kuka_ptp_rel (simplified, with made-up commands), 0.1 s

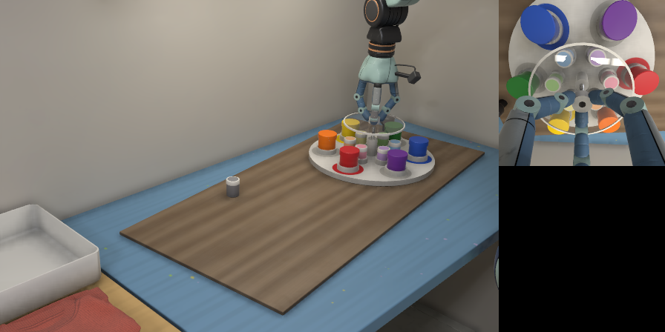R joints 22 24 102 5 45 -83, 440 -181 119, 1 0 -100, 54 84 1, 18, tips 0 -17 145, 15 9 146, -14 8 145. Torso joints 230. Base. Camera -228 1122 628, 57 -71 -41, -78 -63 1

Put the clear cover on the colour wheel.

PTP_REL {A1 0.01, A2 0.13, A3 0.02, A4 0.01, A5 -0.15, A6 -0.03}
GRIP(3.2)
